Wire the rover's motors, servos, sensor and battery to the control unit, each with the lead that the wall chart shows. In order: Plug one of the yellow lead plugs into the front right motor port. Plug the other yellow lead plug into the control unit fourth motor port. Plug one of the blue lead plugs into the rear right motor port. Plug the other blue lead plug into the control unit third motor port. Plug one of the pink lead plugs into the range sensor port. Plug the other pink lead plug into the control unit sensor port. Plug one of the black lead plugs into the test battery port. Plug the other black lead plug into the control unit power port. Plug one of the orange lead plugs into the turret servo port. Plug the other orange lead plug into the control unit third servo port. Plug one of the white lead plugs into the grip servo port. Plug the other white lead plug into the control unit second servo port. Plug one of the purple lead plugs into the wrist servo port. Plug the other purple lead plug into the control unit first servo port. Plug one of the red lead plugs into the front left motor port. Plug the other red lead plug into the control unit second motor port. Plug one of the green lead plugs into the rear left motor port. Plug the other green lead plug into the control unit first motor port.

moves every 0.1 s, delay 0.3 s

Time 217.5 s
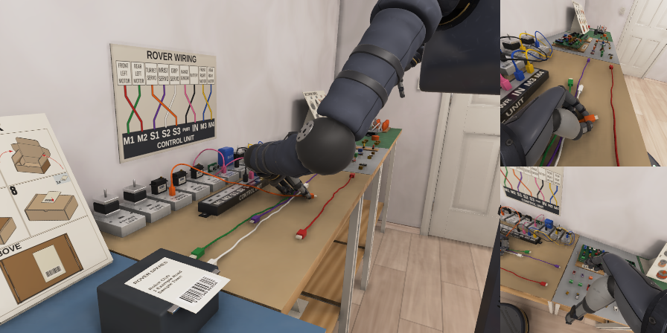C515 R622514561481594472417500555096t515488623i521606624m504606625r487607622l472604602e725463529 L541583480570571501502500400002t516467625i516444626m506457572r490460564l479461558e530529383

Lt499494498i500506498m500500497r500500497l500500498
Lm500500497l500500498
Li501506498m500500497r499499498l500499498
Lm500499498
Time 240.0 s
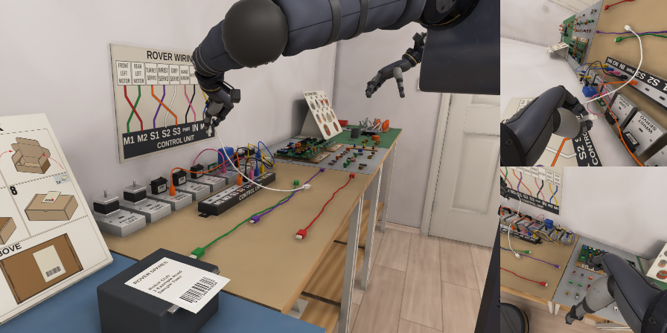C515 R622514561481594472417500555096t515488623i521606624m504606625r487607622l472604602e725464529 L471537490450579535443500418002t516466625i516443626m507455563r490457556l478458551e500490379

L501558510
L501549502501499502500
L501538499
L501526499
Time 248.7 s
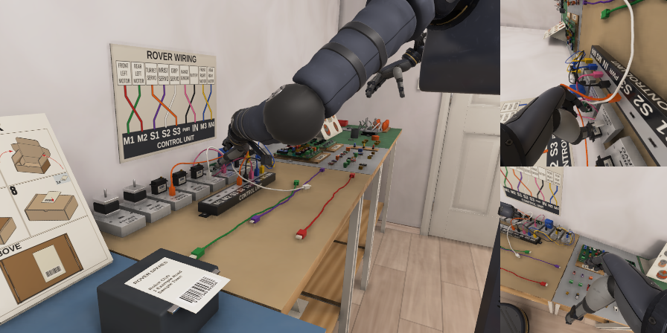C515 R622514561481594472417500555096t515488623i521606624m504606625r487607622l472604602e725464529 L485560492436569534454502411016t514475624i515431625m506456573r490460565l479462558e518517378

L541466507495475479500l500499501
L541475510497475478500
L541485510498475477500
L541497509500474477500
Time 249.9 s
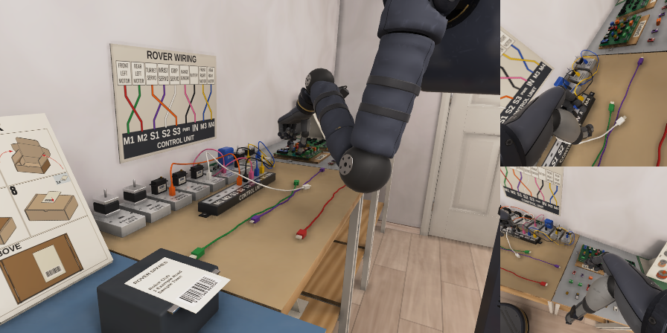C515 R623514561481594472417500555096t515488623i521606624m504606625r487607622l472604602e725464529 L539557497506600506554502416015t515475624i515431625m507457574r490460566l478461559e557544401

L503526500501498498500
L500513500
hold
hold
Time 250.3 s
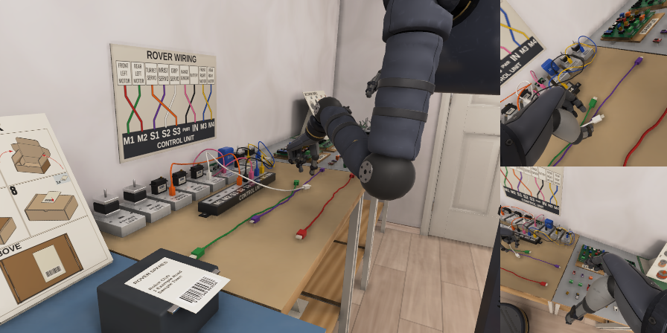C515 R622514561481594472417500555096t515488623i521606624m504606625r487607622l472604602e725464529 L544571498514599510563499422015t515475624i515431625m507457574r490460566l478461559e562544397

L498503500505500494500
L498507500511501487500
L497510499515501481500
L497511499517501479500
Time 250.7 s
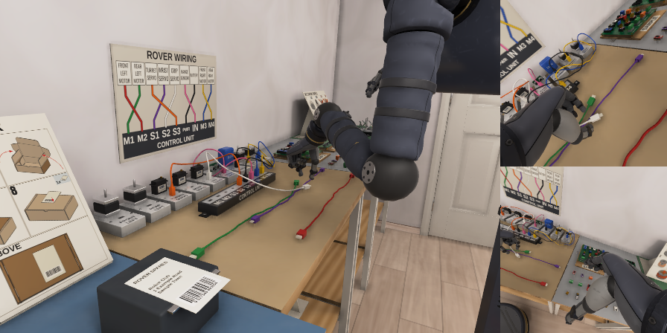C515 R622514561481594472417500555096t515488623i521606624m504606625r487607622l472604602e725464529 L544573498517598513563499422015t515475624i515431625m507457574r490460566l478461559e563544395

L497512499517500479500
L498513500516500481500
L498515500512500486500
L499516500508500491500
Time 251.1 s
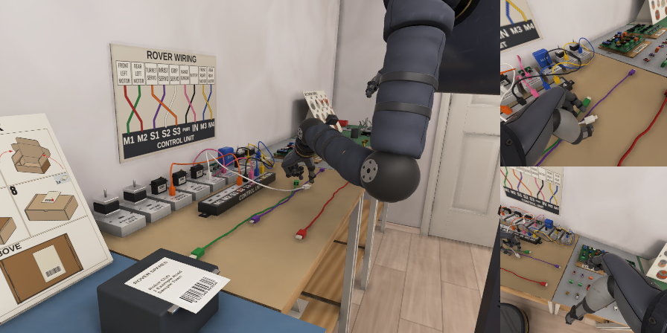C515 R622514561481594472417500555096t515488623i521606624m504606625r487607622l472604602e725464529 L544577499540586531562499421015t515475624i515431625m507457574r490460566l478461559e559542388

L500511501504500495500
hold
hold
hold
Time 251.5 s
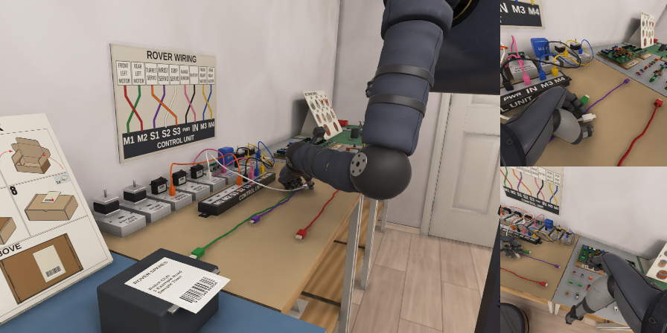C515 R622514561481594472417500555096t515488623i521606624m504606625r487607622l472604602e725464529 L544583500555571543562500421015t515474624i515431625m507457574r490460566l478461559e552538383

hold
L499501500t499497500i500504500
L497501501
Lt499496500i500505500
Lt499496500i500505500
Li500505500
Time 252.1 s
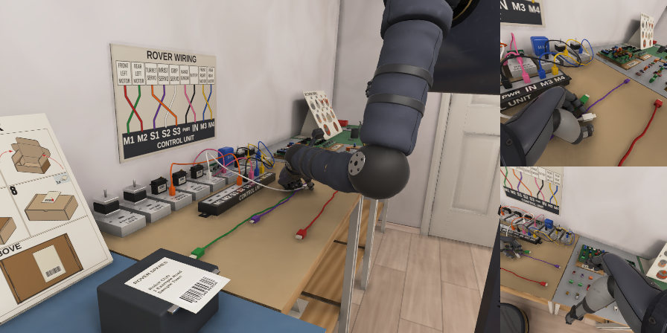C515 R622514561481594472417500555096t515488623i521606624m504606625r487607622l472604602e725464529 L544583500556571543562500421013t516473624i515433625m507457574r490460566l478461559e552538383

Lt499496500i500506500
Lt499496500i500506500
Li501507500
L500500500t499501500i501507500
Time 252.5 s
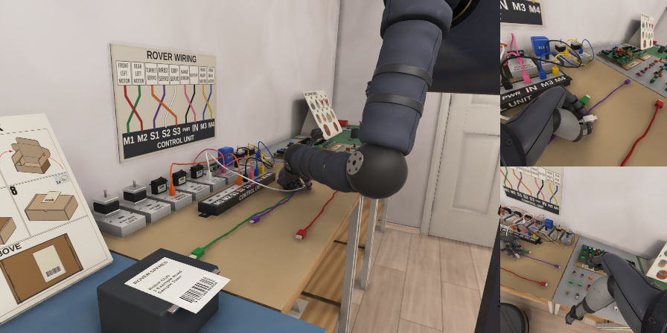C515 R622514561481594472417500555096t515488623i521606624m504606625r487607622l472604602e725464529 L543583500556571543562500421007t516470624i515438626m507457574r490460566l478461559e551538383

L500499500i501507499
L500494500t500492498i501509497
L500488500t501486496i502512495m500500497r500500497l501500497
L500479500t501489498i502508497
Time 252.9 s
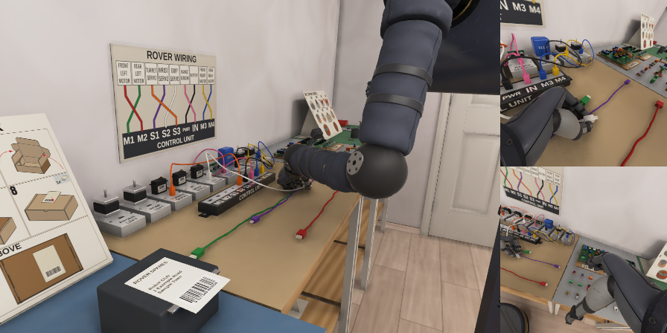C515 R622514561481594472417500555096t515488623i521606624m504606625r487607622l472604602e725464529 L543583500556571543562500421004t515469625i516443627m506457574r490460566l478461559e551538383

L500475500m500500497r500500497
L500483500i501508497m500500497r500500497l501499498
L500494500m500500497l500499498
Lm500500497r500500497l500499498
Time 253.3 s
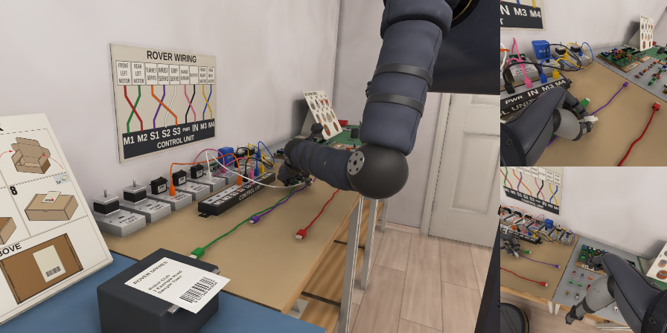C515 R622514561481594472417500555096t515488623i521606624m504606625r487607622l472604602e725464529 L543576500555571543562500421002t515468625i517445626m506457571r490460563l479461557e552538382

hold
Lm500499498r500499498l500499498
L500492500
L500481500
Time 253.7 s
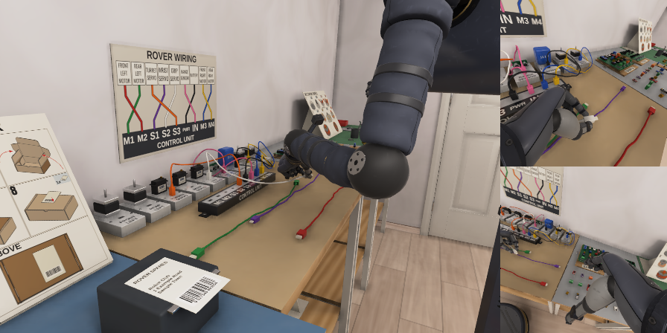C515 R622514561481594472417500555096t515488623i521606624m504606625r487607622l472604602e725464529 L543573500555571543562500421002t515468625i516445626m507457567r490460560l479460554e552538382

L495469498498504505500m500500499r500499499
L487461495496509511500
L478459493493514518500t501489497i502511497m500500499r500499499
L472461491491517523500t501488496i502512496m500500498r500499499l500500499
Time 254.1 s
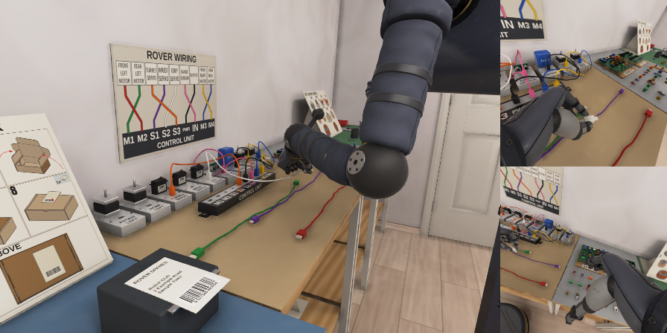C515 R622514561481594472417500555096t515488623i521606624m504606625r487607622l472604602e725464529 L543568500555572543561500421003t515468625i516445626m507456566r490459558l478459553e551538382

L470464490490518525500t500486496i502514495
L471468490490519526500t501485495i503515494r500499499
L471473489491519527500t501483495i503516494m500499499
L470477488493519528500t502486496i502513495r499499499l500499499
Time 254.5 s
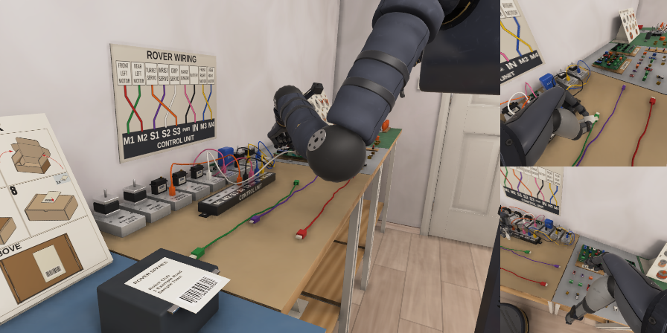C515 R622514561481594472417500555096t515488623i521606624m504606625r487607622l472604602e725464529 L531551495536591521539506408002t515468625i516445626m507455564r490458557l478459552e529529385

L470483487496519528500t501491498i500508497
L470489486499519528500t502492498m500501500l501500500
L470496486502518528500m500501501r500501501l501501501
L470501485505518528500
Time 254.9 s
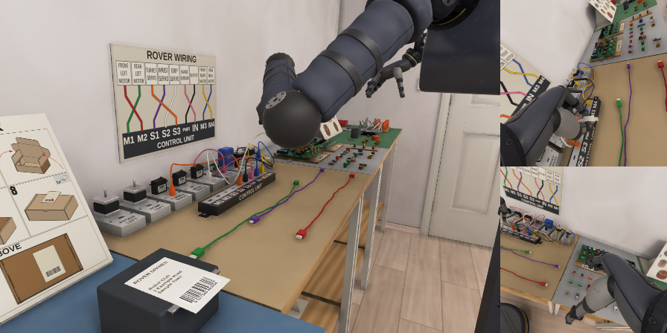C515 R622514561481594472417500555096t515488623i521606624m504606625r487607622l472604602e725464529 L519542490504600507514506401003t514467625i517445626m507455563r490457556l478458551e516519387

L471508484507518528500t502490497i502510497
L471514484508518528500t501490497
L471525485508517526500t501491498i501509497
L472537487508516524500
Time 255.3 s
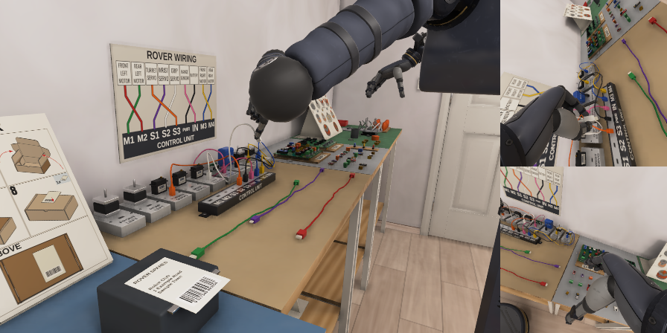C515 R622514561481594472417500555096t515488623i521606624m504606625r487607622l472604602e725464529 L503541484462591517480510403003t515468625i516444626m507456564r490458557l478459552e510503373

L481545490505512517500
L492547495502506508500m500500501l500500501
L498540499
L500531501r500500501
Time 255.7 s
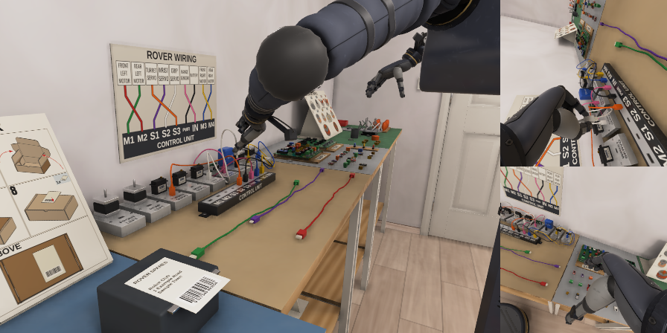C515 R622514561481594472417500555096t515488623i521606624m504606625r487607622l472604602e725464529 L491554479440572537455508411003t514468625i516445626m507456564r490458557l478459552e513499364

L501520500
L501511500
L500504500
hold
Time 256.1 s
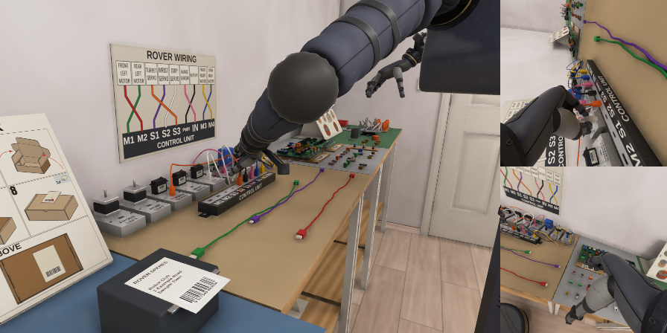C515 R622514561481594472417500555096t515488623i521606624m504606625r487607622l472604602e725464529 L490568479440570538454508412003t514468625i516445626m507456565r490458558l478459553e517507366

hold
hold
hold
L500504499503500500500
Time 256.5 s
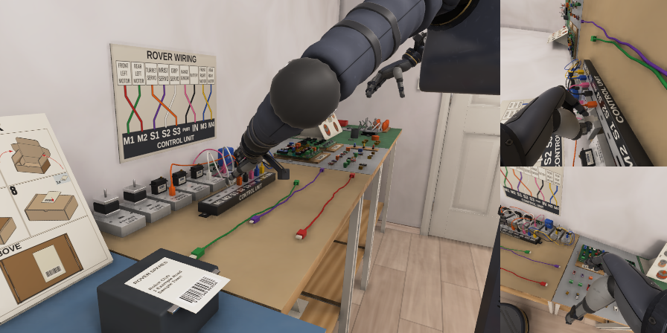C515 R622514561481594472417500555096t515488623i521606624m504606625r487607622l472604602e725464529 L490569479440570538454508412003t514468625i516445626m507456565r490458558l478459553e517507367

L500507499504500500500
L500508499503499500500
L500505500
L500504499501500500500
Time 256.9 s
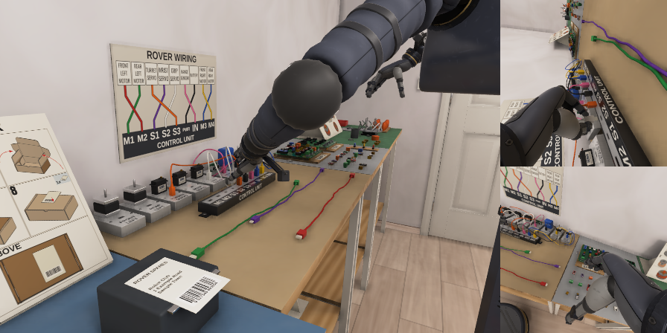C515 R622514561481594472417500555096t515488623i521606624m504606625r487607622l472604602e725464529 L490571479440569540454511412003t514468625i516445626m507456565r490458558l478459553e519509366

L500504499
L500504499502500499500
L500504499
L499503499t502489497i502511496m500500499r500500499l501500499
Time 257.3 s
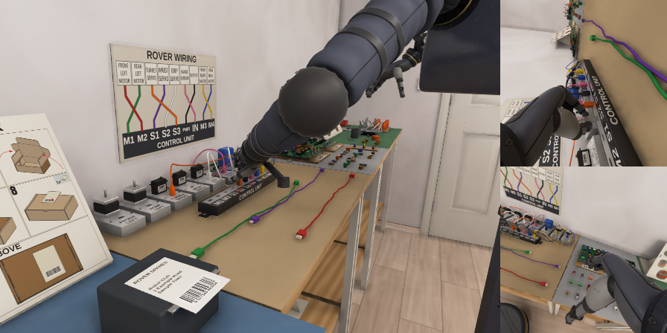C515 R622514561481594472417500555096t515488623i521606624m504606625r487607622l472604602e725464529 L490572479440568541454512412003t514468625i516445626m507456565r490458558l478459553e520510366

Lt503487496i502512495r500499498
Lt503486496i502514495m500500498l500499499
Lt503485495i503515494
Lt503484495i503517494
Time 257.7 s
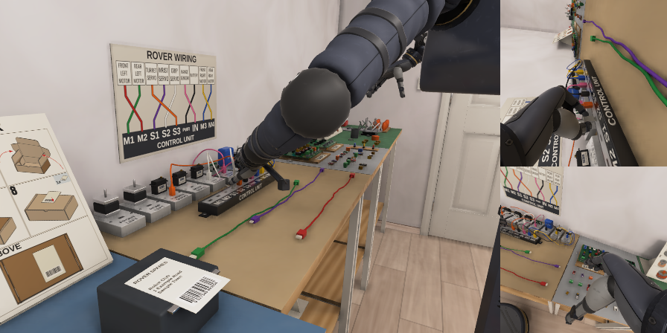C515 R623514561481594472417500555096t515488623i521606624m504606625r487607622l472604602e725464529 L490573478440568542454514412002t513467625i516445626m507455564r490457557l479459552e521511366

Lr500500499
Lt504483494i503519492
L499503499501500499500t505472489i505529486m500500501r500501500
L498504499501499499500t506464483i507536479
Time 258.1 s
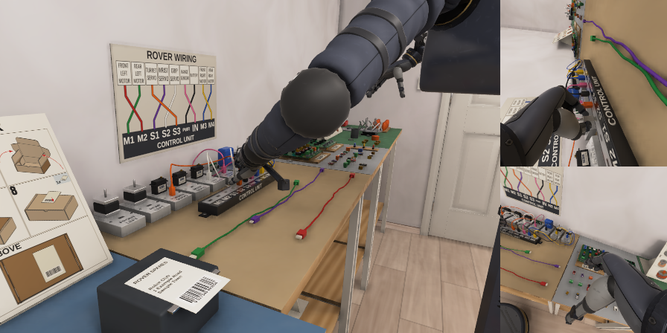C515 R623514561481594472417500555096t515488623i521606624m504606625r487607622l472604602e725464529 L490573478440568542454514412002t513467624i516445626m507456563r490457556l478458551e521511366

L498505498501499499500t507464482i507536478m500499500r500499500
L498506498501499499500
L498506498501499499500i507536479
hold
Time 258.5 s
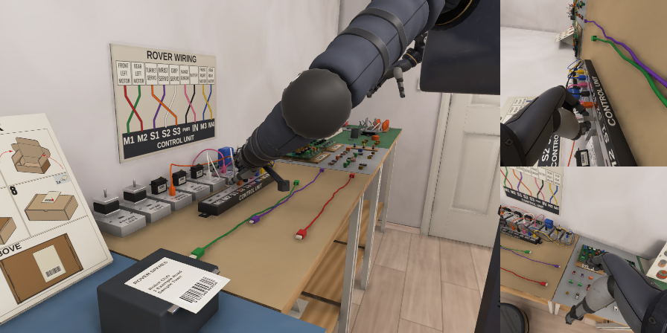C515 R623514561481594472417500555096t515488623i521606624m504606625r487607622l472604602e725464529 L490573478440568543455516412001t512466624i517445626m507455564r490458556l478458551e521511366

L498505499
hold
hold
L498507499
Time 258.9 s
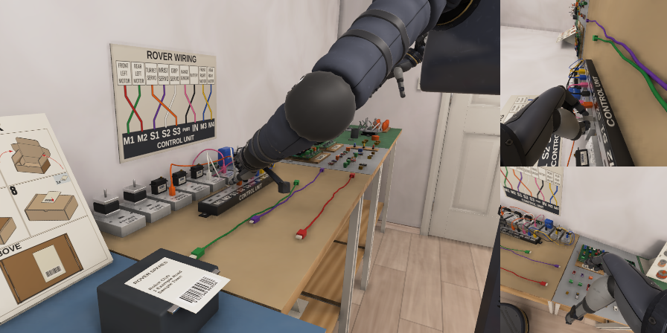C515 R623514561481594472417500555096t515488623i521606624m504606625r487607622l472604602e725464529 L490573478441567544456518412000t512465624i516444626m507455563r490456556l478458551e522512366

L498508499499499499500t510466484m500500499l500500499
L498509498498498499500
L497511498498498500500
L497512498498498500500
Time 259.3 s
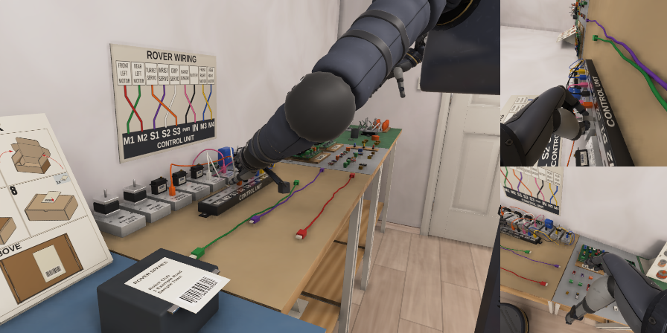C515 R623514561481594472417500555096t515488623i521606624m504606625r487607622l472604602e725464529 L490573479441567544456518412000t511465623i516444626m507455563r490456556l478458551e522512366

L496512498
L497512498
hold
Lt513466484l501500500
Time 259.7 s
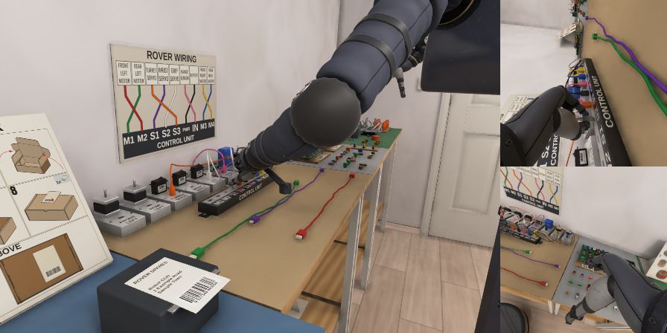C515 R623514561481594472417499555096t515488623i521606624m504606625r487607622l472604602e725464529 L490574479439567543457518411000t511464623i516444626m507455562r490456556l478458551e524514366

hold
L497510497499499499500
L497509497501499498500
L497507497502500497500
L496507498
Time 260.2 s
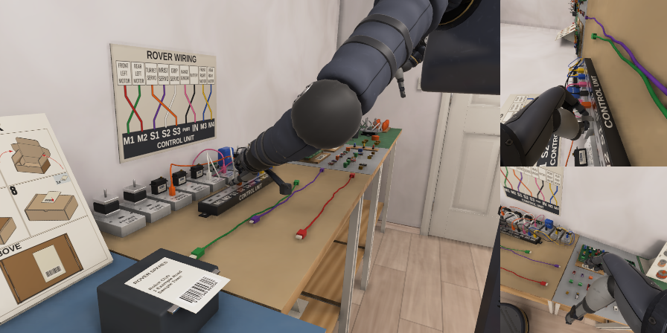C515 R623514561481594472417499555096t515488623i521606624m504606625r487607622l472604602e725464529 L490575479439567543458518411000t510464623i516444626m507455562r490456556l478458551e525515366

L496508499t514467484i508537479
L496508498501500498500
L497506497503500498500
L499505497
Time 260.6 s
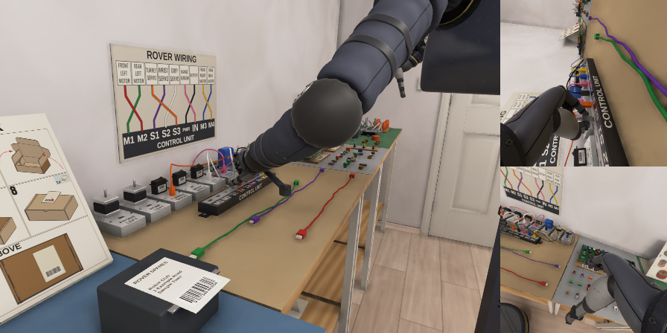C515 R623514561481594472417500555096t515488623i521606624m504606625r487607622l472604602e725464529 L490575478441567545458522412000t511464624i516444626m507455562r490456556l478458551e524514366

L500505497
L501505498497500500500
L501505499496500501500
L501505500495499501500
